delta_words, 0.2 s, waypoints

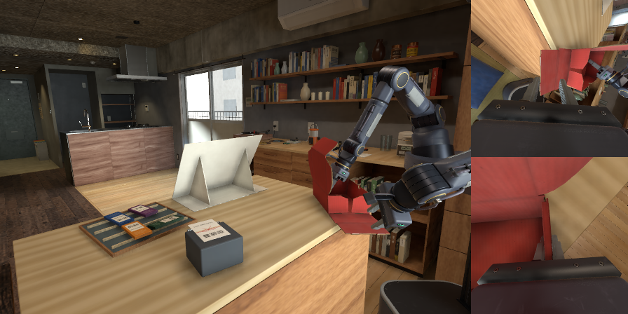R 400 383 1134, -49 87 2, 3 0 100, 9. L 399 333 723, -7 69 72, 7 -72 69, 40. Base. Camera 1206, 0 19 98, 100 2 0

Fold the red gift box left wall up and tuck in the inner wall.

R left 1 down 1 tipleft 1 close 7 L left 1 down 19 near 18 tipaway 4 cw 2 tipright 6 B500500500
